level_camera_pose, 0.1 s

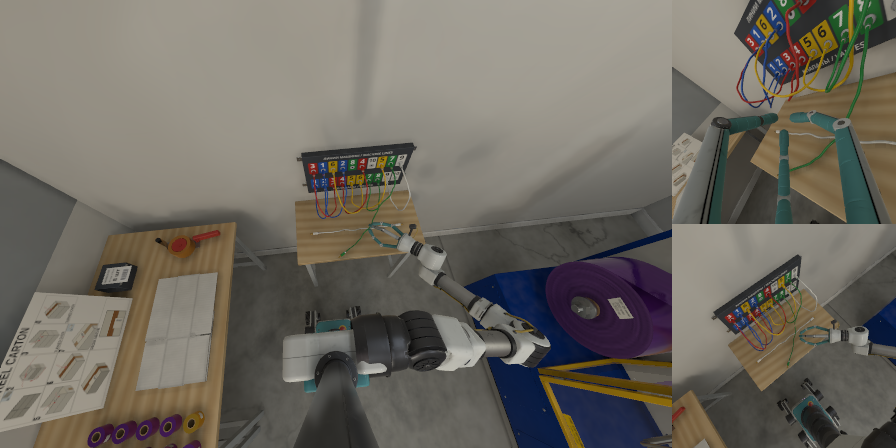R 160 952 461, -77 25 58, 38 92 12, 22, tips 0 -17 200, 15 9 200, -15 9 200. Base. Camera 1136, 0 89 45, 100 1 0
R540738365423525558538592512022t500500500i500500500m500500500 B500500500

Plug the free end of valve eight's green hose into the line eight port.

R537742365415529543541589520021t500499500
